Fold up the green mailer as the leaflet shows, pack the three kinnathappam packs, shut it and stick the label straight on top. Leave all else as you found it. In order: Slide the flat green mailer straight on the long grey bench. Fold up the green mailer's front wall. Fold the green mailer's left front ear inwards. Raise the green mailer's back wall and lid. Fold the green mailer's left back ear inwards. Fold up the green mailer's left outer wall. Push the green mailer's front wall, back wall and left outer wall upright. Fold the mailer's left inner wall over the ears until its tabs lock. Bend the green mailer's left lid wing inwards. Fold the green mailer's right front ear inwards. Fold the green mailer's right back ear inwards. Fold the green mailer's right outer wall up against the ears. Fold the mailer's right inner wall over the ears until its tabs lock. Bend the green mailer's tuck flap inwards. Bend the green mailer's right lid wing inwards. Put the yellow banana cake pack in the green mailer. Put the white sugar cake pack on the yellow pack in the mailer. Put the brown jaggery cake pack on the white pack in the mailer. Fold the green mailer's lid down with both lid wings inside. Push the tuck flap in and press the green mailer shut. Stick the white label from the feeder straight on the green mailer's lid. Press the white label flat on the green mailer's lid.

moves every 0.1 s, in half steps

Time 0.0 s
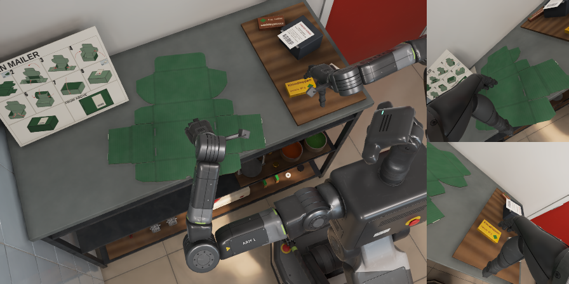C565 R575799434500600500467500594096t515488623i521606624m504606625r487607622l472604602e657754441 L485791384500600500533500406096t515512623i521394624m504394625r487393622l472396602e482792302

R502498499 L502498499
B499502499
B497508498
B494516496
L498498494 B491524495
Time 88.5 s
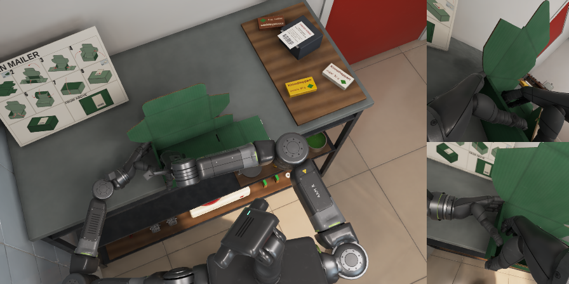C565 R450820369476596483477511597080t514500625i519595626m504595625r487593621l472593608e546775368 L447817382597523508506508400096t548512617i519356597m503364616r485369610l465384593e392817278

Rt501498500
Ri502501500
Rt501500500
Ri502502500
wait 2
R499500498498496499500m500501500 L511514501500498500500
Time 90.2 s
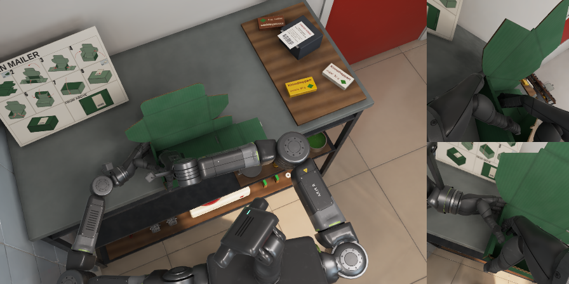C565 R449820369476596483470509595086t515496624i518597626m504597625r487593621l472594607e547776369 L448816383598518504506490401096t532514620i520355595m503364616r485369610l463381591e391812280

R499498498496500499500t500502500 L509518494528500511500l503504504
R499498498i503500500 L509520496530500511500t487501501i499500500
R499500498496500499500t500501501 L511522495530500513500t484500502i501499499e510528489
R499502498494500500500t500501501 L513526494532500512500e511532489
L515528494532500512500
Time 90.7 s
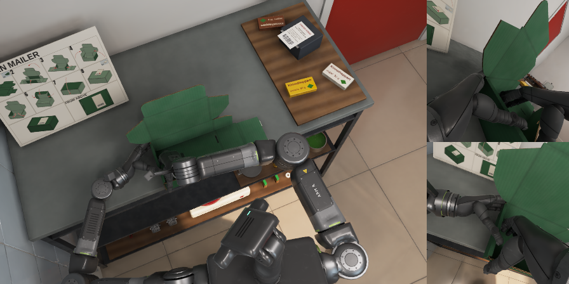C565 R449820368476595481471512595089t514493624i519597625m504597625r487592621l472593608e547776369 L447817383597524508506510401096t548512617i518354593m503364616r485369610l465384593e392816278

R500502500496498499500 L515530496523500510500
Ri502500500 L515528496
hold
hold
Rt500503500 L516524498511498511500
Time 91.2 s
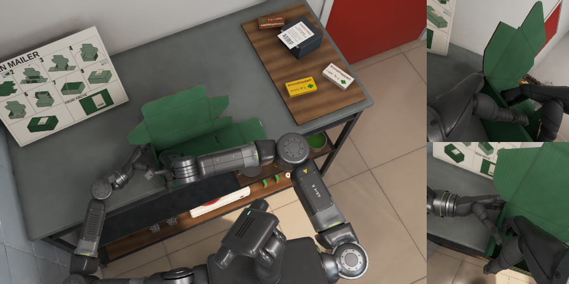C565 R450820368477595480471512595089t515493624i519597625m504597625r487592621l472593608e547776369 L446817382596526508505513401096t552509617i518353593m503364616r485369610l465384593e392817278

L515526496508500521500
L513526494507500525500
L511526495507500525500
Rt500502501 L512526497507500525500
L510526497505502526500
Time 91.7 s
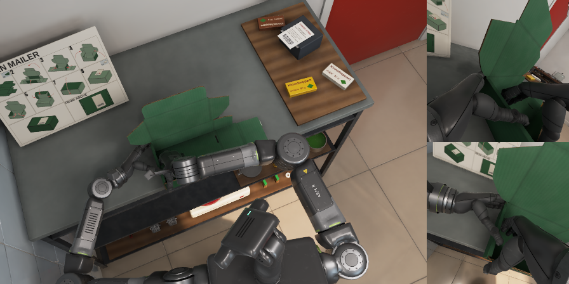C565 R450820368477595481471512595089t515493624i519597625m504597625r487592621l472593608e547776369 L446818382591540507504509400096t553509617i518353593m503364616r485369610l465384593e390810278

L510526497505504526500
L510526497505504526500
L510526497
hold
hold
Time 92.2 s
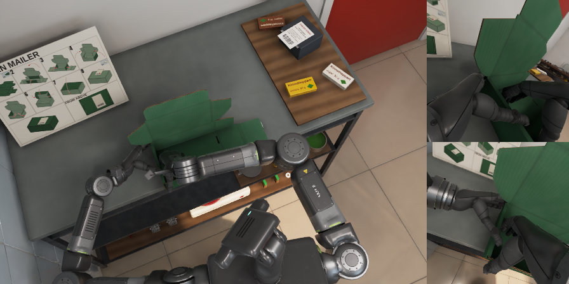C565 R450820368477595481471512595089t515493624i519597625m504597625r487592621l472593608e547776369 L445819381587548505503505400096t553509617i518354593m503364616r485369610l465384593e389807279

R502500499t500502500i502501500m500501500r500501500l500501500 L508514500503500497500t463495507i503530526m501535509r503530512l507515511
R504498499t500499500i502504500m500503500r500506500l500505498 L504504501494494487500t462488507i503551532m501541509r503536512l507520513
R506498500t500497500i502503501m500506500r500509500l500508496 L503496503488492478500t464488507i503549526
R508496500t500495499i502505500m500506500r500509500l500508496 L501492502488492476500i502521509m500505501r501504502l501506503
R510498499i501505499r500507500l499506497 L501488502487490474500l500495497
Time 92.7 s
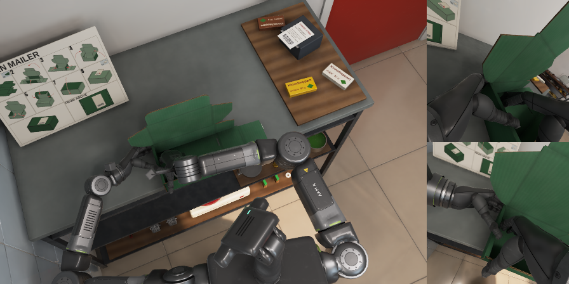C565 R451820369477595480471513595096t516488623i521602625m504603625r487602622l473600605e548776369 L445816383594534506510491401094t531504624i521396624m504395625r487395621l472400605e389806278

R510496499i501504499 L499480502485490473500
R510496497t498501501 L492474523488492478500t487491500i500504502
R512496499t499501500i500499500 L478470541492494486500t493496500i500505502m500502501
R528498503i500499500 L450472538501498496500t499487500i500513502m500508501r500502501
R543500507498498501500e537496513 L423478520508502508500t501471497i500522501m500513501r500504501l500501501e503502520
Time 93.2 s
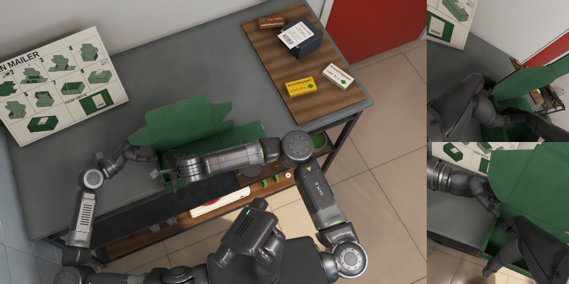C565 R454819369477595480470513595096t515489623i521603625m504604625r487605622l472603603e551776370 L437810389597522509513482403072t516490625i521407627m504399626r488396622l472396602e390809283

R556500510498498499500 L408482504514504515500t500500499i500498499m500501500r500502500
R561498511498498499500t500501501 L410484495518504520500t499507500i500496499m500502500r500506499l500505503
R563498512498496499500 L434486501521506524500i500497498m500505499r500510499l501508504
R561498513498496499500 L460484513524506527500i500509499m500511500r500511500l501509504
R561500513498496499500t500499500 L479482524526508528500i500503500m500512500r500512500l500509504
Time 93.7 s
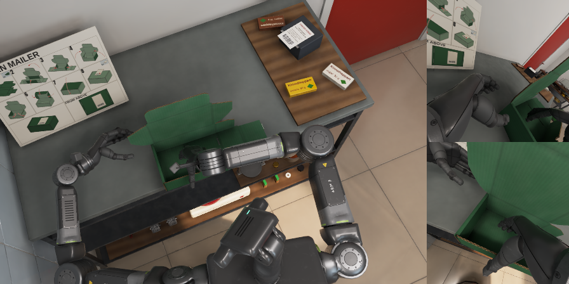C565 R469819372478595477468515594096t515490624i521604625m504604625r487605622l472603603e565776374 L420807391592539510510501401064t515491625i521414625m504409625r488408622l473405607e391808286

R561500513496498499500 L486482524527508530500i500504500m500505500r500505500l500507503
R550502510498498499500e543502505 L488482524527506530500i500502500m500504500r500505500l500507502
R537504507498498499500e530500503 L486482524526506528500t501486499i500509500
R519510501 L486482524526506528500t500501500i500501500m500502500l500501500
R508514500 L486482524524508529500t500494499i500504500m500504499l500500499
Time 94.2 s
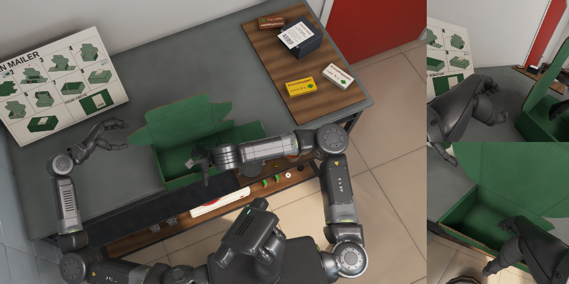C565 R478821374480595475467517593096t515489624i521604625m504604625r487605622l472603603e575777375 L416804397580558515501525403054t515486625i521418625m504415625r488415622l473413609e392810295

R504516499 L488482524525508531500t500507500i500497500m500501500
R502514499 L492482523527508530500
R502514499 L502480524524506527500t500505500i500497500
R501512498 L520476528520504522500l500500501
R501512498 L552472534512502513500
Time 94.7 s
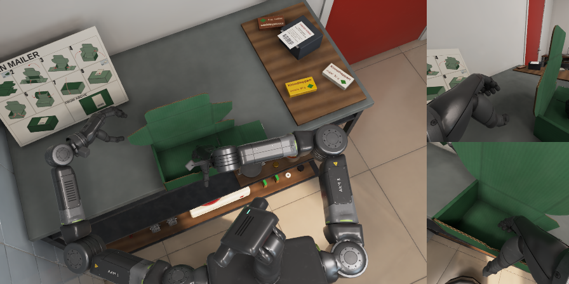C565 R478825374480595475467517593096t515489624i521604625m504604625r487605622l472603603e575780376 L415799405567571523488541410059t515491624i521416625m504416625r488415622l473413609e395809303

R501512498 L576468536e511492534
R504510499 L560476523
hold
L504498501
hold
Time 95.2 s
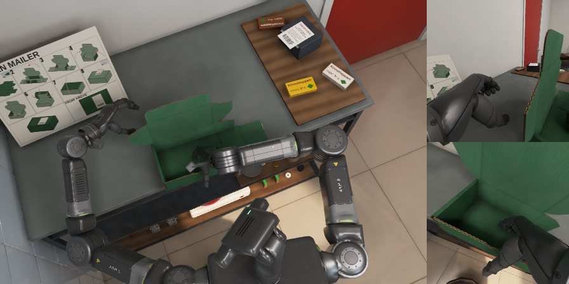C565 R478825374479595477467516593096t515489623i521604625m505604625r488604622l472603603e575780376 L425796409566571524487542410060t515491624i521416625m504416625r488415622l473413610e396808308

Rt500501500m499501500
Rr499501500 L509498487
L524498467500502500500
L529498447
Rt500499500m498501500 L526498435
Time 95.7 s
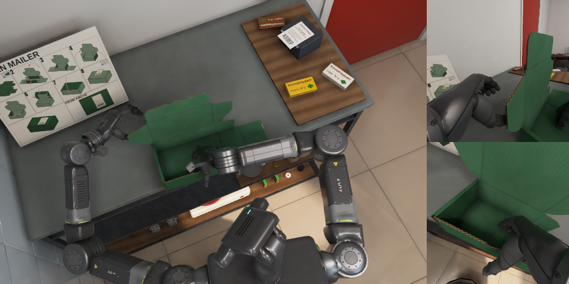C565 R478825374479595477467515593096t515490623i521604625m505604625r488604621l472603603e575780376 L428796402566571524487542410060t515491624i521416625m504416625r488415622l473413610e394808302

L524498434
Rr499501500 L534498439500502500500
L545492453
Rm499502500r499502500 L556480469
Rt500502500 L561468488t505502500
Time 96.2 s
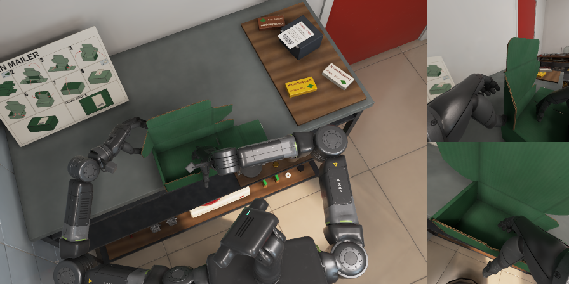C565 R478825374479595477466515593096t515488623i521604625m504604625r488604622l472603603e575780376 L438794390566571523486542410059t511490624i521416625m504416625r488415622l473413610e390806289

Rt500502501 L560462507t506502500
Rr498503500 L552458526t507501501e509492549
L542458541t507499501e514494562
Rt500499500 L529466538t506497501
R501508498 L516482523t505496500
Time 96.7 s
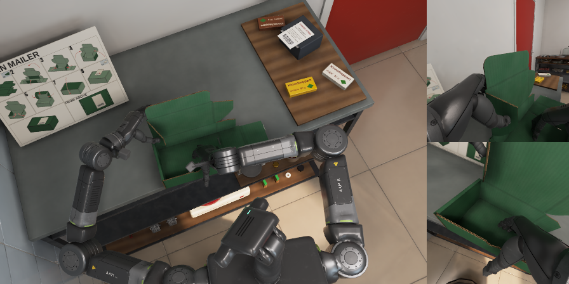C565 R478825375479595477467515593096t515490624i521604625m503607625r487606622l472603603e575780376 L447786397567571523486542410063t516494625i521416625m504416625r488415622l473413610e393805301

L498496492t503495500
L481508459t502495500
Rm501498500r499500500 L459514445t501495500
L440512454t500497500
Rm501497500r500499500 L445508473
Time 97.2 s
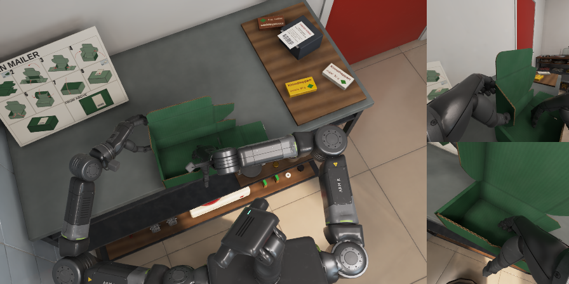C565 R478825374479595477467515593096t515489623i521604625m504605625r486607621l472603603e575780376 L438788389567571523486542410058t518489625i521415625m504416625r488415622l473413610e390804291

Rm500499500 L470502489t498500500
Rr500498500 Lt497502500
Rr500498500
Rr500498501
hold
Rr501498501
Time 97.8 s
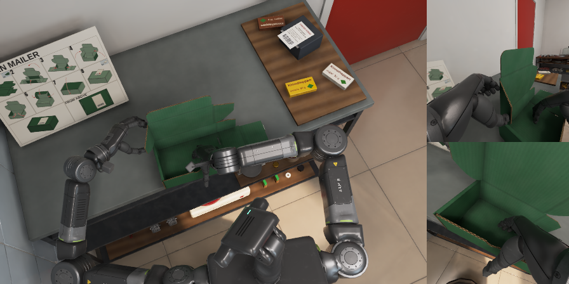C565 R478825375479595477467515593096t515489623i521604625m504604625r487606621l472603603e575780376 L436789388567571523486542410060t515490625i521415625m504416625r488415622l473413610e390803289

R503502495t500504501i500492501m500494501r501492501l500496502 L490498484
R501490496t500510501i500487501m500488500r500487501l501492504 L463496452500502500500
R503480495t500512500i500487500m500487500r500487501l501492504 L444494428501504502500
R508472498501500502500t500511500i500496500m500489500r500488500l500493503 L448492421498504507500
R517476502503502503500t500503500i500496500m500495500r500496500 L470496432496502516500
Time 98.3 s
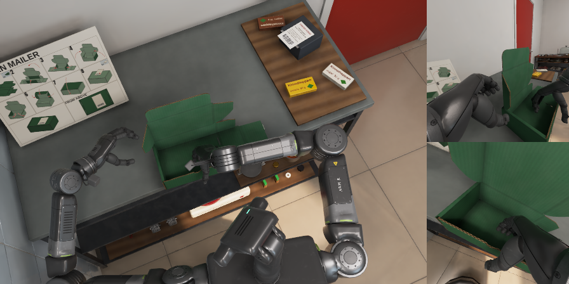C565 R478823374479595476467516593073t515502624i521590625m504591625r488592622l473594607e576779376 L427789377566572522484542410059t515490625i521416625m504416625r488415622l473413610e388795274

R527484507506502507500t500502500i500499500m500499500r500496500l500496502 L495502450493500527500
R534490510506504509500t500514500i500491500m500498500 L513508462488498534500
R538492511509504510500t500501500i500499500m500499500r500499500e545498498 L522512467487496537500
R536492509508504508500t500504500i500497500m500497500r500499500 L524512467487496537500
R535492507508502508500t500496500i500503500m500499500 L524510467489496536500
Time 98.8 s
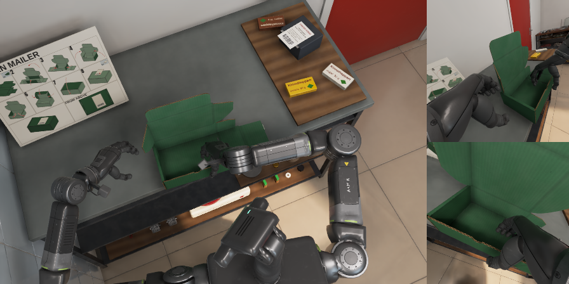C565 R485820377472595483469508595064t515508625i521586626m504587625r488588622l473589609e585778376 L428791366544589516477528407059t515490625i521416625m504416625r488415622l473413610e388783265

R535494507508502508500 L522512467487496538500e494534524
R537494509508502508500m500501500 L523514469487496538500e493554545
R537494509506502509500 L523514469489496536500e498554556
R539496508503502510500 L525514471487496537500
R539494506500502508500 L535512476486494533500
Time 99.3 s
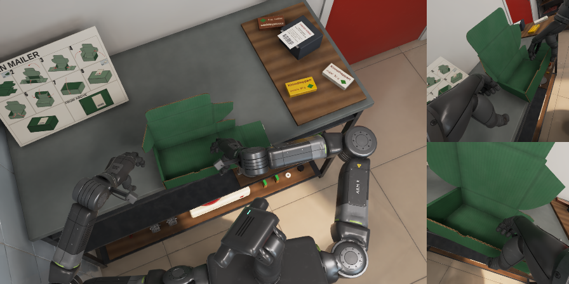C565 R493819379466593488470501595066t515507625i521587626m504587625r488588622l473589609e597780374 L431795359517598508474512404059t515490625i521416625m504416625r488415622l473413610e387793275

R541500506500502508500 L555514490482492527500
R539498508500500508500 L576514507478488518500
R539498508498500509500 L595512524476484512500e537498656
R539498508496500507500 L604512533475482509500e543466638
R538498504496500509500 L601512537479482506500e544448612
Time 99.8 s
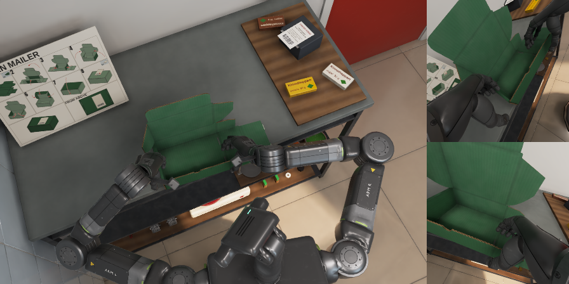C565 R503819382459590487471500596066t515507625i521587626m504587625r488588622l473589609e609784371 L450800361498599489485489402059t515490625i521416625m504416625r488415622l473413610e394796308

R535498505498500509500 L581516549488484503500e537452579
R528502505499500511500 L547524570502488499500e527476549
R522502506497500511500 L521536579514492498500e514506523
R519504508497500511500 L505556573518494497500
R516504506497500511500 L499576552516496498500
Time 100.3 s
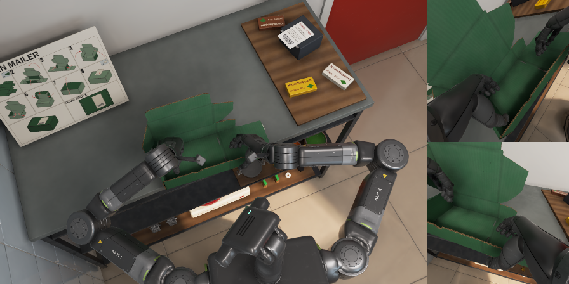C565 R509819384451586485471500596066t515507625i521587626m504587625r488588622l473589609e619788366 L461807377499600490495490401059t515490625i521416625m504416625r488415622l473413610e400792320

R516504506495500514500 L497596528
R514502505497500511500 L496596509506500498500
L498572501
R504498499 L499544498
L499532498
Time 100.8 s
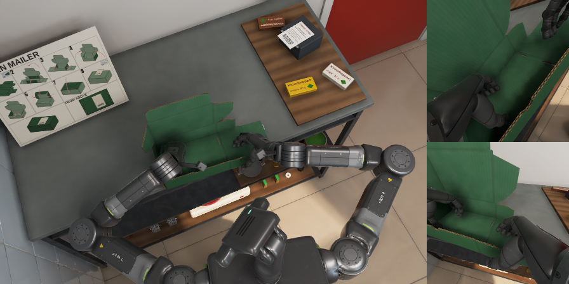C565 R512820385445582484471499596066t515507625i521587626m504587625r488588622l473589609e624791363 L461827381500600495496495400059t515490625i521416625m504416625r488415622l473413610e399802315

L499526498
L499516498
Lm500498500
hold
Li500498501m500497501
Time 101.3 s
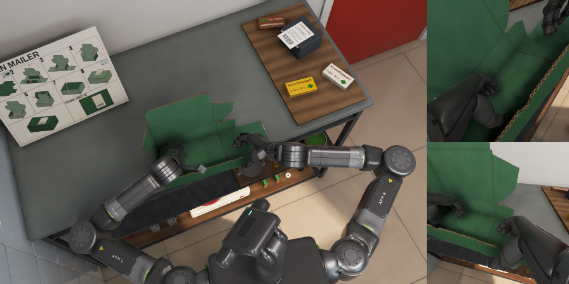C565 R512820385445582484471499596066t515507625i521587626m504587625r488588622l473589609e624791363 L461828381500600497496497400058t515490625i521417625m504417625r488415622l473413610e398803314

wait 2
R498498501 Li500497500m501497501
Li500496500
R498498501
Li500496500m500496501
hold
Li500496500
R499500502 Li500495500
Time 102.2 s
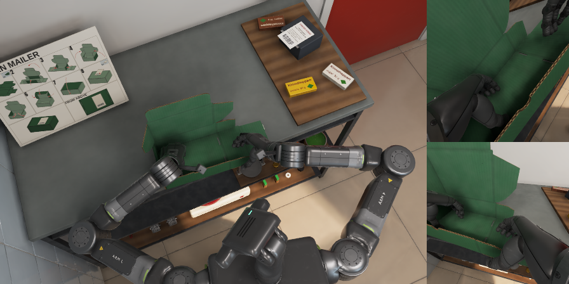C565 R511820385445582484471499596066t515507625i521587626m504587625r488588622l473589609e624791363 L461828381500600498496498400059t515490625i521417625m504416625r488415622l473413610e398803314

R496500524498498501500
R492500550e489494507 Lm500496501
R477498562e474494517
R457498555e455496526 Li500495500
R439498537e440500532
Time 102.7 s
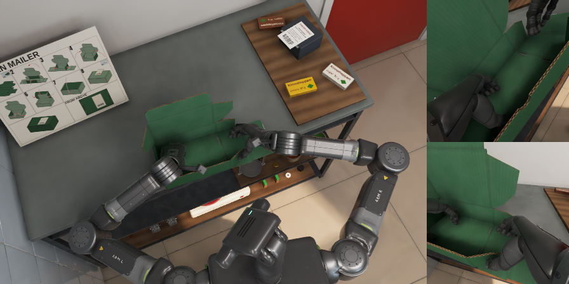C565 R507820395445582482470501595069t514504624i521587626m504587625r488588622l473589609e619790366 L461828381500600498496498400060t515490625i521416625m504415625r488415622l473413610e398803314

R430498518t501503500e434498532
R429498496e435500528
R430496479t502504500e438500523
R441498458e447500518
R455500448e460500513
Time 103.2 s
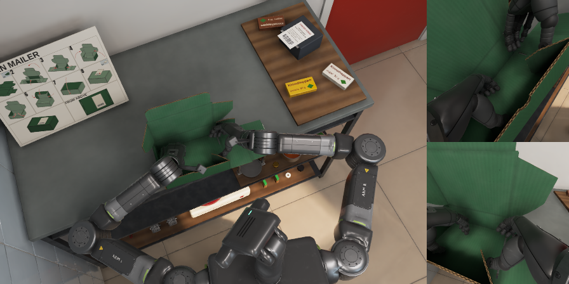C565 R490820393445582482470500595064t514508624i521587626m504587625r488588622l473589609e603790373 L461828381500600498496498400060t515490625i521416625m504416625r488415622l473413610e398803314

R475500459t502500500
R494498485t502499500 L501514498
R532498520
R569498550t501498500 Lm500497502
R600498556
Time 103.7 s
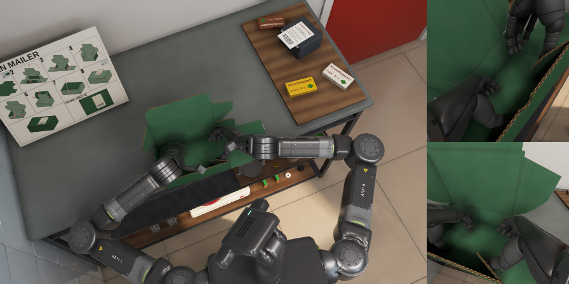C565 R493820392446582483470500595064t516508624i521587626m504587625r488588622l473589609e606790372 L461828381500600498495498400060t515490625i521416625m504415625r488415622l473413610e398803314

R611498543t499498500e598498457
R610498531e595494452
R602498533e581496454 Lm500496502
R564498553e538500478
R517496578e491500506
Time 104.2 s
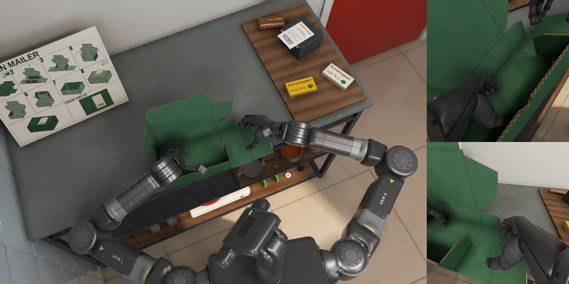C565 R516820402445582483470500595066t515507624i521587626m504587625r488588622l473589609e625790362 L461828381500600498496498400060t515490625i521414625m504416625r488415622l473413610e398803314

R473496569e457498526 Lm500496502
R449498542e448498530 Le504510501
R438500506502500499500e447498528 Li500499501
R438500483 Li499500501m500494502
R466498457507498502500 Li499501501
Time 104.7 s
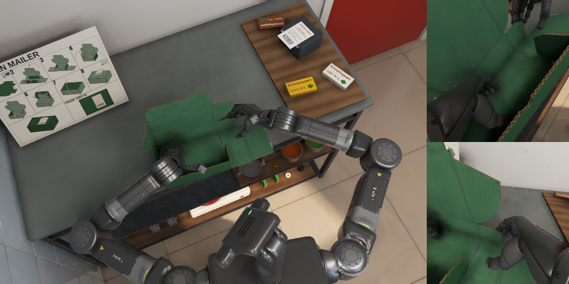C565 R506820412445582483469500595066t515507624i521587626m504587625r488588622l473589609e614790369 L461828382500600498496498400061t515491625i521413626m504417625r488415622l473413610e399804314

R498502436514494507500 Li500501500
R505506424523490510500 Li500502500m500494501
R486506423528486511500i500498500 Li500502499
R456506437530484513500 Li500503499
R437506457531482515500i500495500e472540510
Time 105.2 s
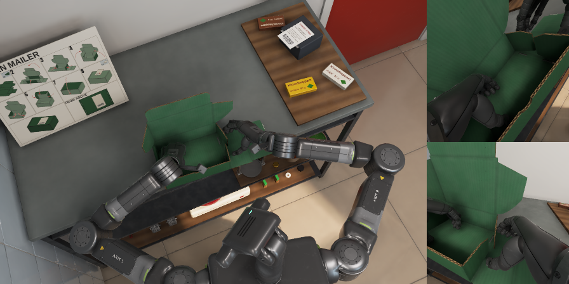C565 R502821396440580493462479590067t515506624i520590625m504587625r488588622l473589609e618796366 L461828382500600498496498400061t515491625i521413625m504417625r488415622l473413610e398804314

R428506486531482515500i501496500e458540515 Li500504500m500493502
R431506512530486513500i501498500e454538514
R453506519521492509500e467528509 Li500504501
R486502508i500501500e490514501 Lm500492502
R536496495507500504500i500502500 Li500504500
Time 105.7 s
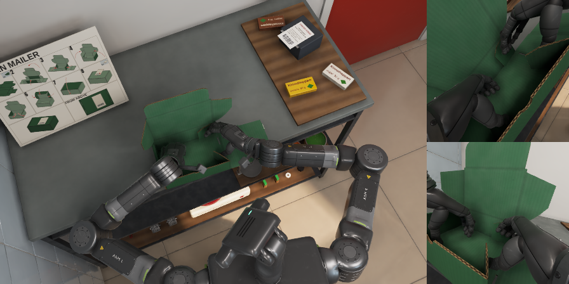C565 R489822396434575502457459580065t515506624i521586625m504586625r488587622l473589609e610804369 L461828382500600498496498400060t515491625i521415626m504417625r488415622l473413610e399804314

R581488485512502507500r500501500
R607484476520506511500
R608482471523506517500 Li500504500
R600484470527508518500 Li500503500
R595488469532508519500e588538402 Lm500491502
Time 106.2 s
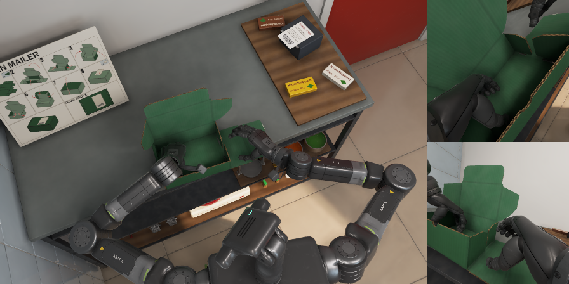C565 R512818392427566518465442573066t515506624i521587625m504587625r488588622l473589609e633811352 L461828382500600498496498400059t515491625i521417625m504416625r488415622l473413610e399804314

R577500463532508519500e570542403 Li500502500
R561514457530508519500e554546405
R543526451528506520500e533554413
R532534448527506518500e521564414
R523538446527506516500e509572409
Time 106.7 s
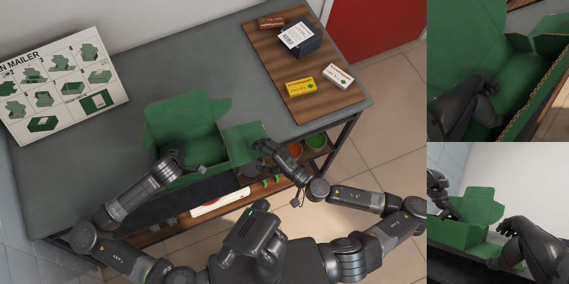C565 R526821381420546537481420557066t515506624i521587625m504587625r488588622l473589609e645823330 L461828381500600498496498400059t515491625i521417625m504416625r488415622l473413610e399804314

R520538449525508516500e500570407 Li500501501
R521542453524508514500e498554416
R517554462524506514500e498532445 Li500500501m501492501
R510576475524506514500e490528472 Li500500499m501492501
R501590489522504513500e475538490 Li500500499
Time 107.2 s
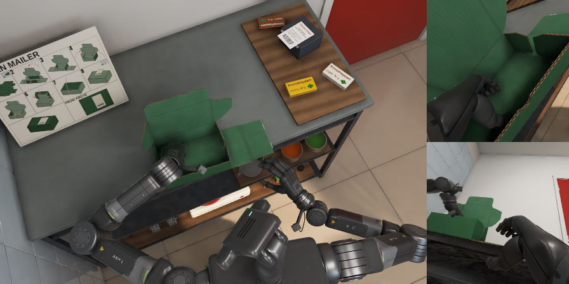C565 R531833372418526551495408540066t515506624i521587625m504587625r488588622l473589609e644834313 L461828381500600498496498400061t515491625i521416626m504414625r488415622l473413610e399804314

R493596506520502511500 Lm500494501
R480578532514502507500 Lm500494502
R465544565507500504500 Lm500495502
R466514569
R480502542
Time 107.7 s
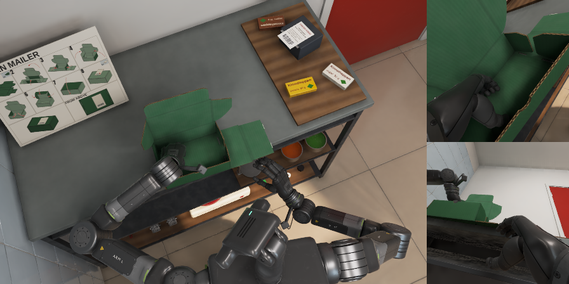C565 R526848381417515554502405530066t515506624i521587625m504587625r488588622l473589609e633845318 L461828381499600498496498400060t515491625i521417625m504414625r488415622l473413610e399804314

Lm500495502
R501500502 Li500499501m500495502
hold
R500494500 Lm500496502
R500470500 Li500498500
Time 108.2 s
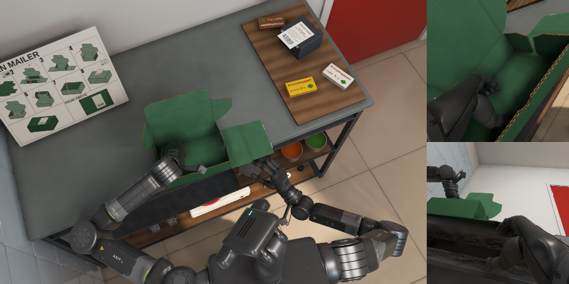C565 R525848383417516554501405530066t515506624i521587625m504587625r488588622l473589609e633845319 L461828381500600498496498400060t515491625i521417626m504414625r488415622l473413610e399804314

R500442500
R498424501 Lm500497502
R496420501 Li501498500
R488420501 Li501498500
R480424503
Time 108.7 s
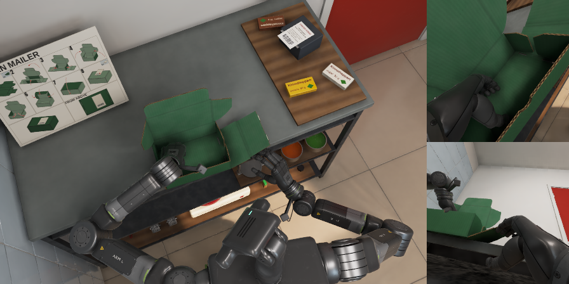C565 R524831383417516554501405531065t515506624i521585625m504587625r488588622l473589609e635843319 L461828382499600498496498400060t515491625i521416626m504415626r488415622l473413610e399804314

R469430508i500503500 Lm499497501
R460436515i500504500
R451440517
R446444514i500504500 Li500499500
R442450515
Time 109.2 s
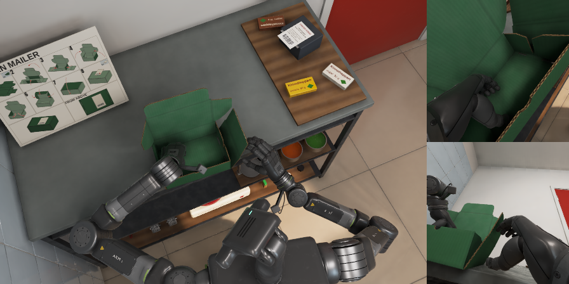C565 R514816386417516554501405531066t515506624i521588625m504587625r488588622l473589609e624850324 L461828381500600498496498400061t515491625i521415626m504415625r488415622l473413610e399804314

R440454516501502498500i501502500
R450466515503502489500 Lm500498502
R461478510505500480500 Li500500499
R474488503507498471500i500499500
R481494497507500465500i500498500
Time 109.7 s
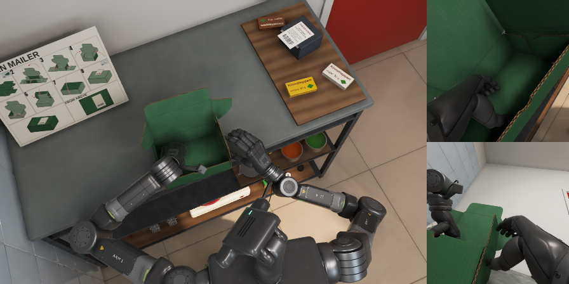C565 R504808388419522554493404528068t514506624i521589625m504587625r488588622l473589609e618844341 L461828382500600498496498400060t515491625i521415625m504415625r488415622l473413610e399804314

R484496494508500461500 Li500500501
R484498494508498461500i500498500 Lm500498501
R484500494508496461500t501501500e513406559
R484502494506492461500i500497500 Li500501500
R484502496506490461500
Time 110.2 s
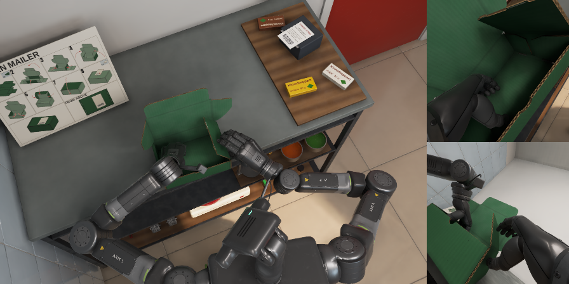C565 R500809387430545555459411520067t514507624i520589625m504587625r488588622l473589609e622822356 L461828382500600498496498400060t515491625i521415626m504416625r488415622l473413610e399804314

R484504496504486462500t502500500
R482504496504486462500i501496500
R482504496504484462500 Li499501500
R484506496502484462500
R484506496500482463500 Li499502500
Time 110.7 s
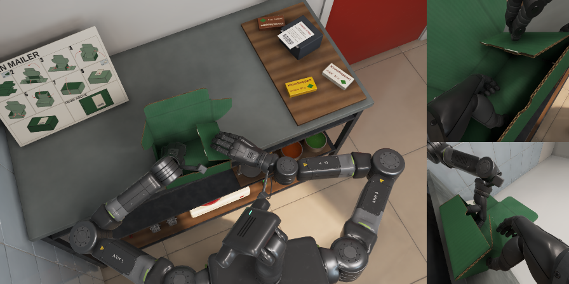C565 R497811386441564550431428509066t515506624i520586625m504587625r488588622l473589609e621798364 L461828382500600498496498400060t515491625i521415625m504416625r488415622l473413610e399804314

R486506495497480466500
R486506495493478467500i502499501
R487508497491476467500e467364500 L498514494
R487506497491476467500e450348490 Lm501497502e500504500
R487506497491478467500e430338477
